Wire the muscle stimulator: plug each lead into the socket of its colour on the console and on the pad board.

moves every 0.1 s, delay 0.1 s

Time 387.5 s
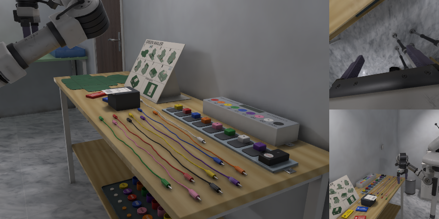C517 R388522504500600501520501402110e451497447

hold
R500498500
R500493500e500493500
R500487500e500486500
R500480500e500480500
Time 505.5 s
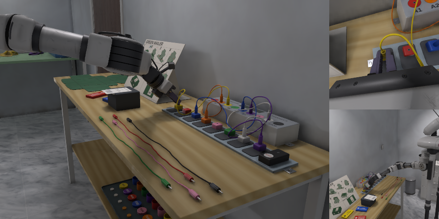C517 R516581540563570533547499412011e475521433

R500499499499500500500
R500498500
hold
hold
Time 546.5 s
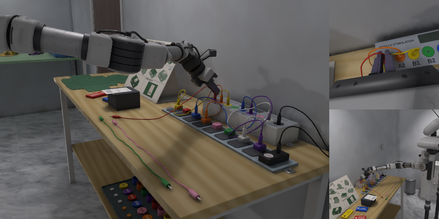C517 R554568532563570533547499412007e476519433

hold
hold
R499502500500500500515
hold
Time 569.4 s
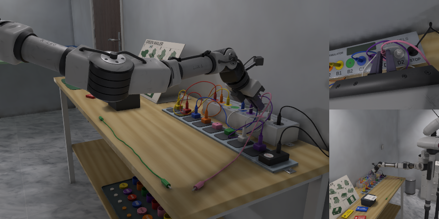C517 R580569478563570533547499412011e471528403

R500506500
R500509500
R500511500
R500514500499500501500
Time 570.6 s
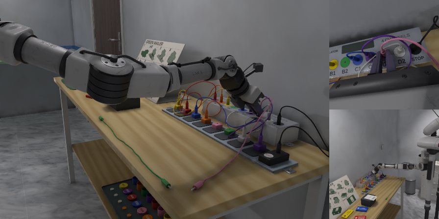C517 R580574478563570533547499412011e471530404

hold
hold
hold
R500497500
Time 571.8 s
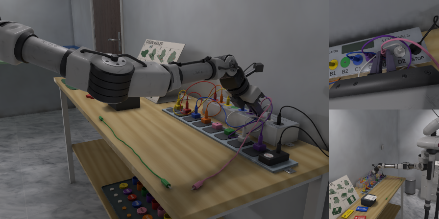C517 R580574478563571532547498412011e471529404

hold
hold
R496492498500500501500
R491477494499500502500
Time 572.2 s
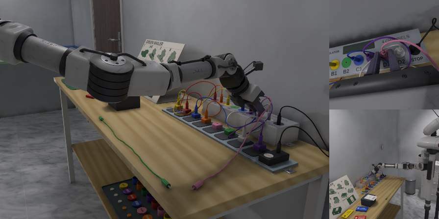C517 R580573478563570533547498412022e471529404

R487467488495499506500
R484467484491497511500
R480473479488496514500
R478479474488496515500
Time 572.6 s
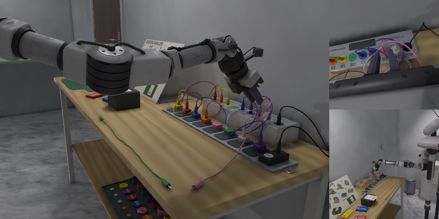C517 R575560473555579528550496413022e473520399

R478486470488496515500e503473493
R478491468487496515500
R478496467487496515500
R477499466487497515500
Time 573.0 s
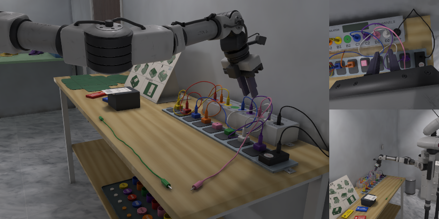C517 R566554462538591517555493417022e473512397

R478502465487497515500
R479503465487497515500
R479506466488496516500
R479507466488496516500
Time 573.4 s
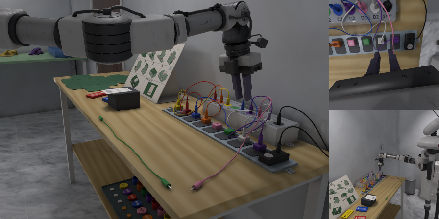C517 R557554448518598502560491421022e473507396

R479508466487496515500
R479509467487497514500e501494501
R479511467487497515500
R480512467488497515500e501497503
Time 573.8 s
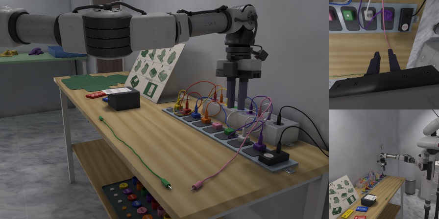C517 R547558433494598483567491426022e473505396

R480513468488496515500e500492502
R480514468488496515500e502488504
R481516468487497515500e503490507
R481517469487497515500e503494509
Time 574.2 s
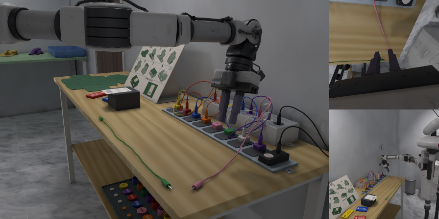C517 R538563419474590465573494431022e474502397

R482520471488496514500e504498511
R482522472488496514500e504502513
R484522476490497512500e503508511
R487521481493498509500e501513505
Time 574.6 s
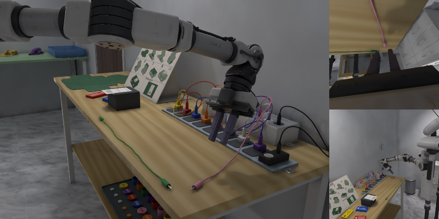C517 R531572407460576449577498436022e475502402

R492515488496499505500
hold
hold
hold
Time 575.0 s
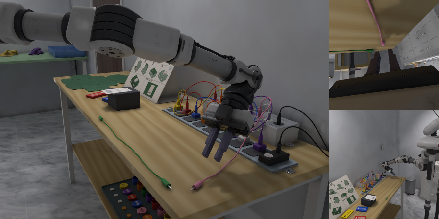C517 R528577403455571445578500437022e475505402

R494509493
R487518486
R483523482
R483523483
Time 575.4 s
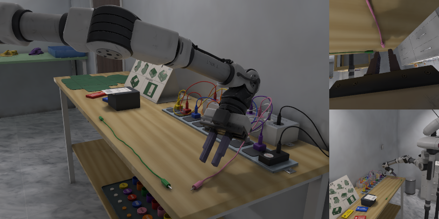C517 R525581399456571445578500437022e473507396

R487521487
R492516491
R496509496e499501498
hold
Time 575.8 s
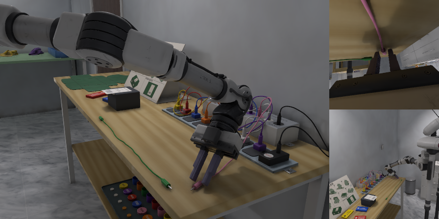C517 R520589395456571445578500437022e472509392

hold
hold
R500501500500500500478
hold
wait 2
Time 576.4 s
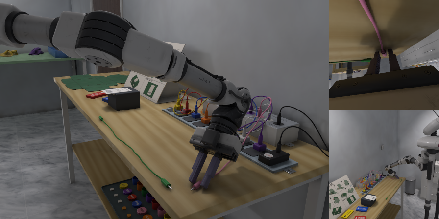C517 R520589394456571445578499437021e472509392

hold
R499501500
R499498500
R500485501502500499500
R501469503504501496500
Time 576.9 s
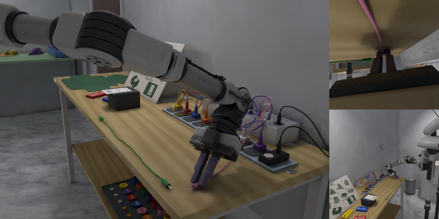C517 R520589395456571445578499437011e471507391

R504458510507503491500
R506456518510504488500e490465479
R509461528512504486500
R511467534513504485500
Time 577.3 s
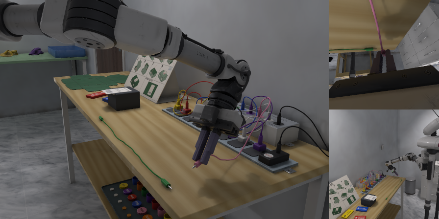C517 R522572400465582455575496434011e468494382

R512473538513504485500
R512478540513504485500e495488493
R513482541513504485500e496490495
R513485542513503485500e496493495
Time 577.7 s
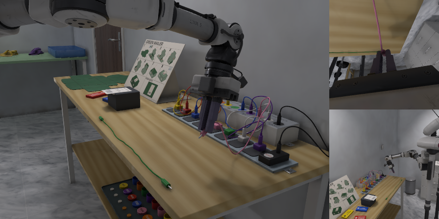C517 R527561416483595473570492429011e465488379

R513488542513503485500e497496496
R512490542513504485500
R512492542513504485500
R512494542513504485500
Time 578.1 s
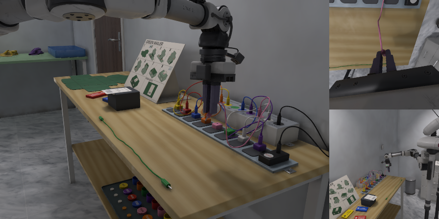C517 R532556433503600491564491424011e464488378

R512496543513503485500e500504499
R512497543513503485500e501506500
R512499543513504485500e502506502
R511501542513504485500
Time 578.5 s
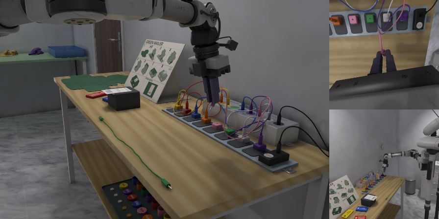C517 R537554449522597506559491420011e465490378

R511505541513504484500
R511507541513504484500
R511511540513503485500
R511516539512503485500e506525509
